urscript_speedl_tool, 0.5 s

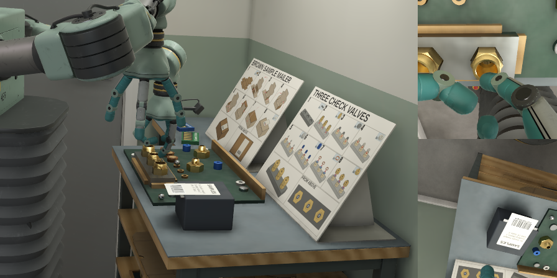R -103 316 1316, 0 100 0, 0 0 100, 142, tips 0 -82 147, 71 41 147, -71 41 147. L -85 483 1703, 0 100 0, 71 0 -70, 9, tips 0 0 147, 16 -9 108, -16 -9 109. Base. Camera 572, 2 25 97, 100 -7 0

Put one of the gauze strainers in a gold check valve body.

speedl(in_tool([0.000, 0.000, 0.000, 0.00, 0.00, 0.00]), a=5) # right
rq_move(0) # right
set_thumb([0.000, 0.000, 0.000]) # right
set_index([0.000, 0.000, 0.000]) # right
set_middle([0.000, 0.000, 0.000]) # right
speedl(in_tool([0.137, 0.114, -0.012, 0.00, 0.00, 0.00]), a=5) # left
rq_move(238) # left
set_thumb([0.000, 0.000, 0.000]) # left
set_index([0.000, 0.000, 0.000]) # left
set_middle([0.000, 0.000, 0.000]) # left
set_base([0.000, 0.000, 0.000])
